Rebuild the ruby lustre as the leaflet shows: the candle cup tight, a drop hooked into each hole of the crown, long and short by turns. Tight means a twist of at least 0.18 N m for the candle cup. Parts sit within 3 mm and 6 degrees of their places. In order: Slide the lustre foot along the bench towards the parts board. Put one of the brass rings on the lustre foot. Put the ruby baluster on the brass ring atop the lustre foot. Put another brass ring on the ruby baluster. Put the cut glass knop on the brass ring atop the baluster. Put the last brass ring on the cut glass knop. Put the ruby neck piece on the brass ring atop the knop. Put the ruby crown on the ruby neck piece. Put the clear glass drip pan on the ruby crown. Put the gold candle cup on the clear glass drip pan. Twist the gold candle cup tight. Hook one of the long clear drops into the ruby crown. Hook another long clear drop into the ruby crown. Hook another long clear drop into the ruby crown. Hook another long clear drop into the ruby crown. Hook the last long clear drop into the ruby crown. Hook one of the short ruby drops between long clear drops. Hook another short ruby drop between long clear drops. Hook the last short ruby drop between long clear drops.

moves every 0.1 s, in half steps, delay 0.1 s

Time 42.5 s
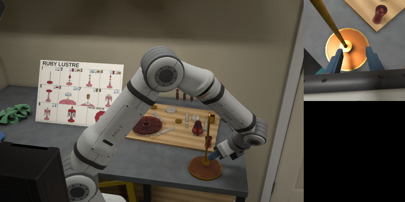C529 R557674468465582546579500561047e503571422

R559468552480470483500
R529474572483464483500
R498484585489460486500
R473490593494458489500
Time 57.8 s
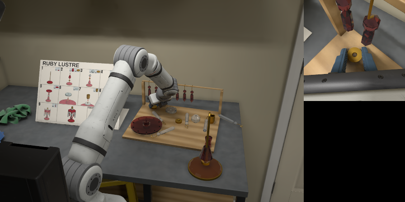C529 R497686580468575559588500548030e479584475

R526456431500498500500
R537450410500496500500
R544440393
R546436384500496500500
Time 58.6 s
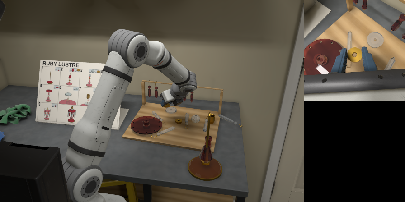C529 R513663541467574558587499550030e479564446

R548436382
R550434381500496500500
R548434380
R550436381499496498500
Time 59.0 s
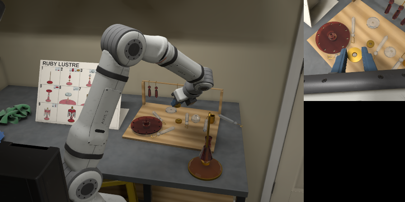C529 R523649517465574558585499552030e476558432

R548436382
R548436382498496501500
R550436381
R549438384
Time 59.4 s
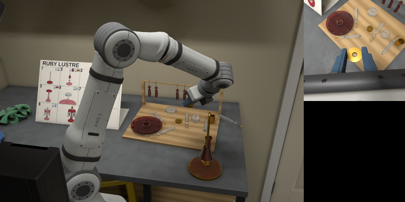C529 R533636494464574557584500554030e474555422

R546442389500496500500
R539454406
R531470428
R519498453
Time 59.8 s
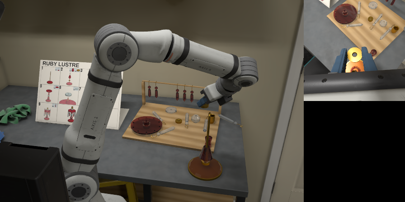C529 R541625475463574556583499555030e475555417

R511518473
R505522488
hold
hold
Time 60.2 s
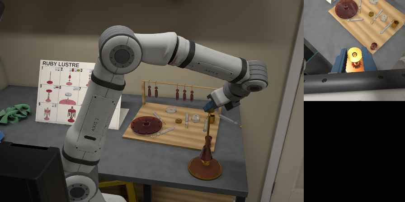C529 R544627469463574556583500555030e477556415

hold
hold
R499504498
R499506498
R499508498
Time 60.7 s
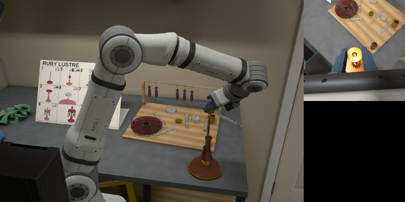C529 R544627469463574556583500555030e477556415

R500510497
R500512497
R500512497
R499510496
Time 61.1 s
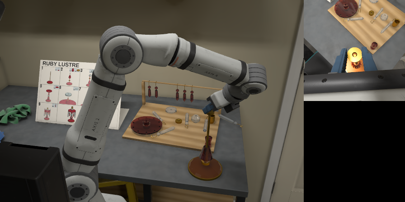C529 R544629469463574556583500555030e478556416

R499510496
hold
hold
hold
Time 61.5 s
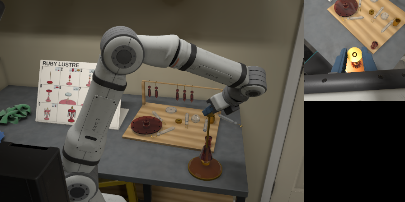C529 R544630469463574556583500555030e478556416

R500522497
R500544497
R500562497
R500566497
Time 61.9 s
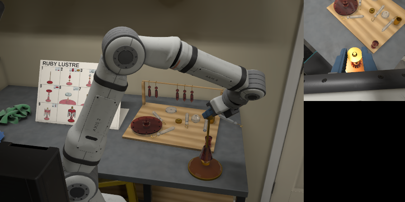C529 R544634469463574556583500555030e479556416

R500568497
R500570497
R500570497
R500570497
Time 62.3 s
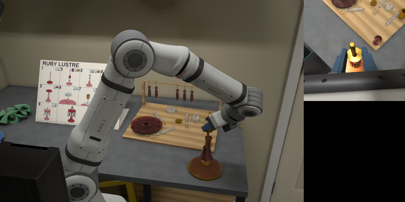C529 R544650469463574556583500555030e486560417

R500564497
R500558497
R500542497
R500528497
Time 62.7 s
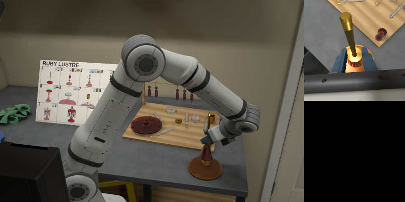C529 R544663469463574556583500555030e492563418

hold
R499506498
hold
hold
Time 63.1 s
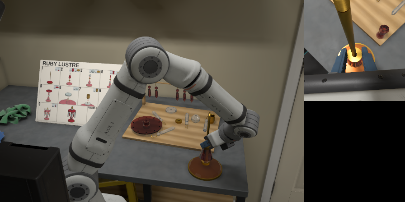C529 R544665469463574556583500555030e493563419

R500500497500500500517
hold
hold
R500502497
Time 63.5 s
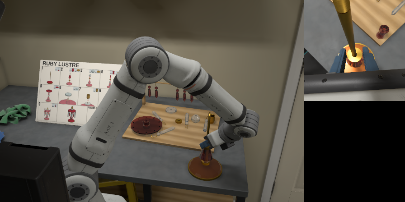C529 R544665469463574556583500555038e493563419

hold
hold
R501498494
R510482484499498498500
R521464475496496498500
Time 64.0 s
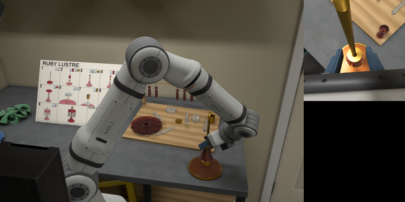C529 R544664469463574556583500555047e492563418

R538448474492490494500
R550442482487484490500
R556444498484478487500
R554454515483476486514
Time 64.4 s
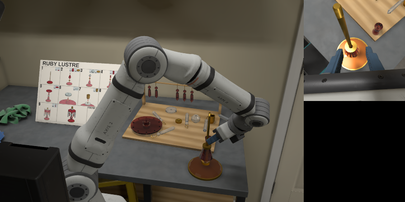C529 R553653465463580547578500562047e493563419

R539476543484478487500
R519500570487478487500
R501526595491480489500
R490538610494482492500
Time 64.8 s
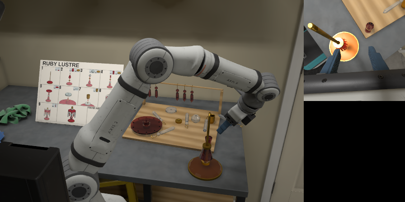C529 R560650476464588532567500575061e496567428

R485546619495484494500
R484548625496482493500
R485550626500484497500
R485552626504486505500
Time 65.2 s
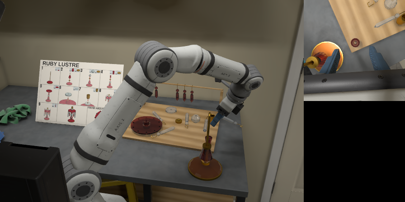C529 R557658497464590525558500581061e499573439

R488558624509490511500
R487560620512494518500
R488556608518498524500
R491550593517500527500
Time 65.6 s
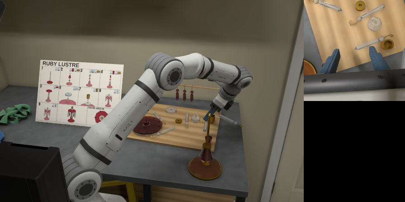C529 R554670527454585526551501586061e509593457

R494538565516502523500
R495526541513502515500
R497512515508502509500
hold
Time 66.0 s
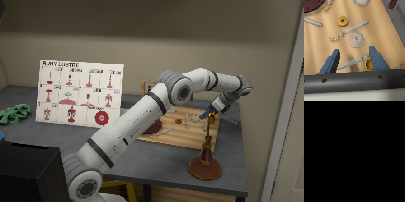C529 R553677540443575534551500586061e514606463

hold
hold
R497500497
hold
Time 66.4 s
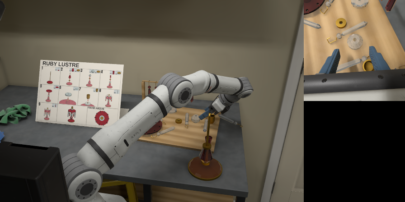C529 R553678540443574534552500586061e514606463

hold
R497500497
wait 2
R487514506
R475530513
R468540518
R470538517
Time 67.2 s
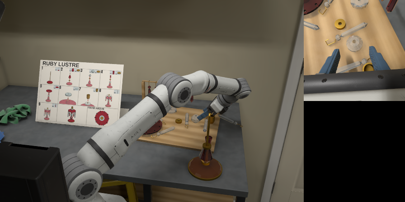C529 R550681542443574534552500586061e513607465

R475532513
R478526511
R485516504
hold
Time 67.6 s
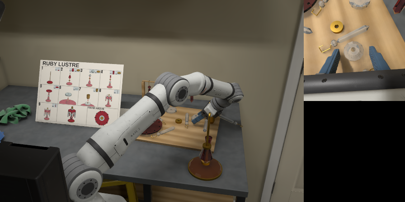C529 R545687546443574534552500586061e511607467

hold
R499500496500500500460
R499500496500500500460
R499500496500500500460
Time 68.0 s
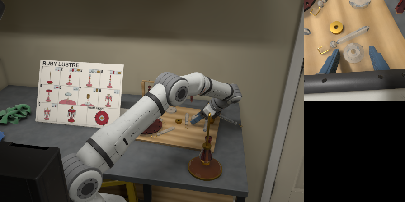C529 R545688546443574534552500586055e511607467

R499500496502500499460
R497500497502500499460
R497500497500500500490
R497500497500500500490
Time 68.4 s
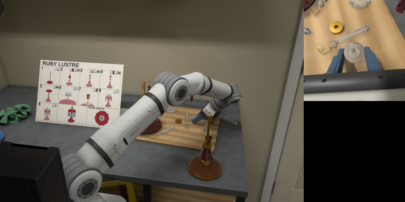C529 R545688546443575535552500586040e511607467

R497500497500500500490
hold
hold
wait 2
R500482490500502500500
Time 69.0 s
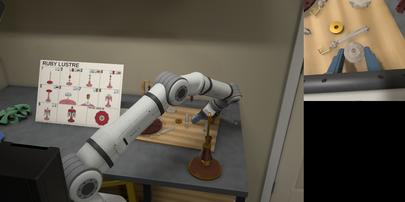C529 R545688546443575534552500586040e511607467

R499464480500504500500
R500448459500508500500
R501442439500510500500
R503430419500514500500
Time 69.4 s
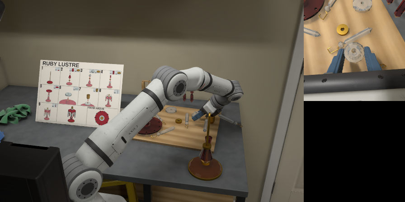C529 R545678539445575537556500583040e509596461

R504420408500516500500
R502414402500516500500
R501414401500516500500
R502414399500518500500
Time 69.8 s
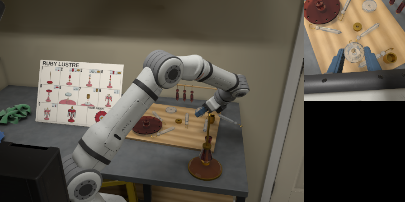C529 R546661520450575544566499575040e502578446

R502414399500518500500
R502414399497518500500
R501416398498516501500
R499418395498514501500
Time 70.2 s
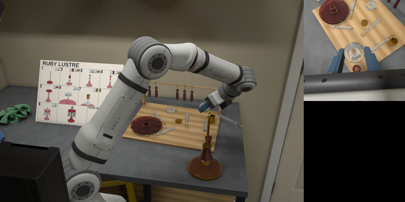C529 R547644500457575550575499566040e492565431

R497420393500514500500
R493424394500512500500
R488432398501512502500
R491446414500510503500
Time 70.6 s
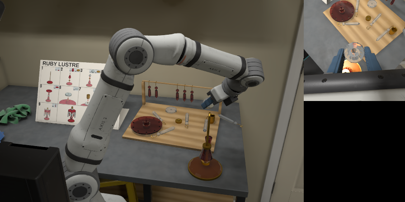C529 R545628479462575554581499558040e480557419

R494464433500506503500
R497494459
R498518476500502500500
R498520488
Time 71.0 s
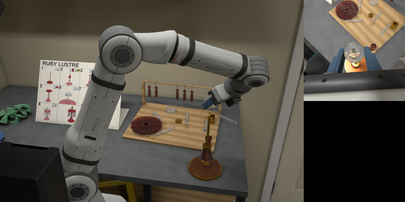C529 R544625469463574555583500556040e477556415

hold
hold
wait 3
R502502496
hold
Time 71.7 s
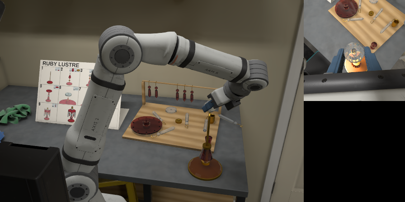C529 R544626469463575556583500555040e477555415

hold
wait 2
R499504496
R497506497
R497508497
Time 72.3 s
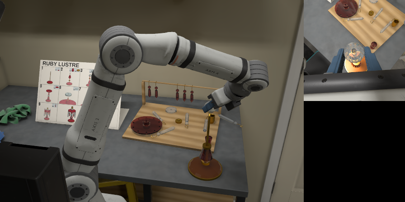C529 R544627468463575556583500555040e477556415

R497510497
R499512496
R500512497
R500510497
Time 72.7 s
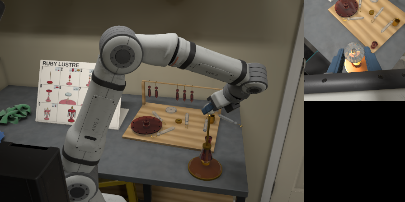C529 R544629468463575556583500555040e478556415

R500510497
hold
hold
hold
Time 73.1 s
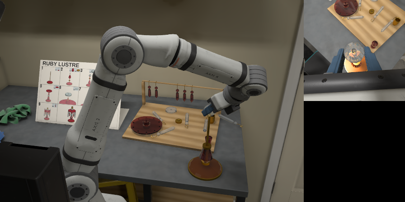C529 R544630468463575556583500555040e478556415

R499526496
R500552497
R500572497
R500576497
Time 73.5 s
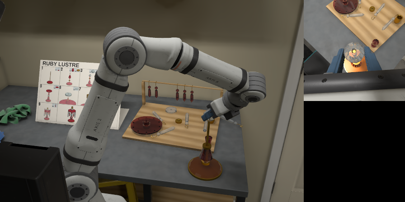C529 R544638468463574556583500556040e481557416

R499580496
R500580497
R500576497
R500570497
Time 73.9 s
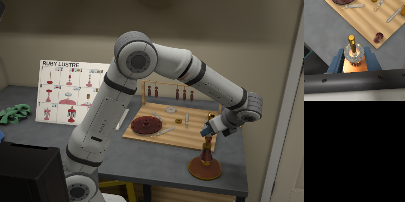C529 R544654468463574556583500556040e488560417

R499552496
R500534497
hold
R500506497
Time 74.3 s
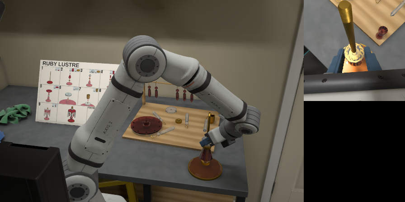C529 R544662468463574556583500556040e491563418

hold
hold
R499500498500500500516
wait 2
R499502496
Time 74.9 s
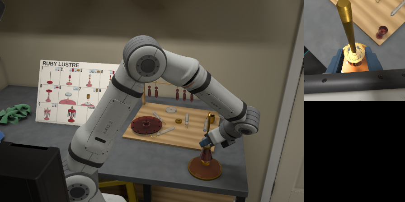C529 R544662469463575555583500555048e491563418

hold
hold
R506492492
R516476482499498498500
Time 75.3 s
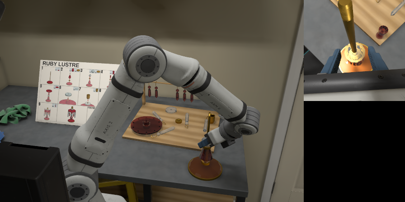C529 R545662468463575555583500555056e491562418

R529466476493492495500
R540464482487486490500
R551470496480480485500
R560472507475474479500
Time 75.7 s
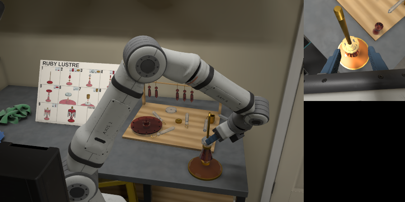C529 R553655465464581546578500563056e492563419

R555478522477470478494
R540486545481468480500
R509498568487470487500
R479512585497476497500
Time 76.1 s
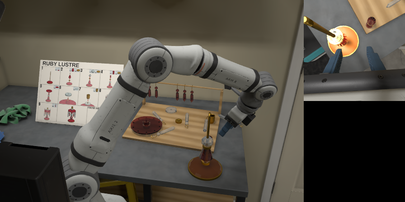C529 R561651472467591527564500577050e495566424

R454522598505482506500
R440528607509484511500
R434530612510482512500
R431532611509482514500
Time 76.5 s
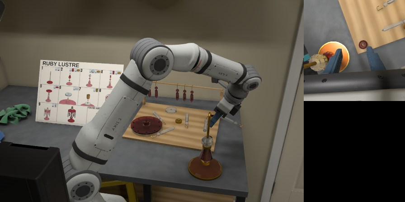C529 R551656493460588525553500585050e496569434

R433532610510484515500
R434532612510484515500
R441536611508482516500
R453546612507482515500
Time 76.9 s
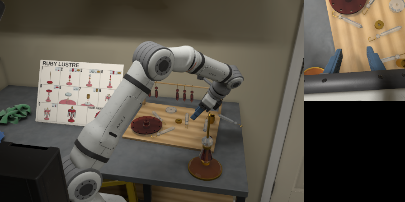C529 R538662516448582524542500591050e497575447

R469558606507484515500
R487562597507486512500
R500558575505488509500
R505546550504492507500
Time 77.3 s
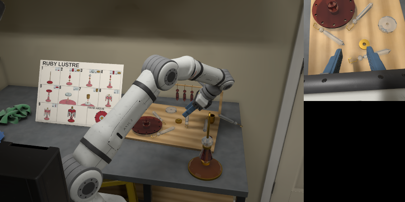C529 R533675540437576519529500596050e504595466

R505528525
R504512507
hold
hold
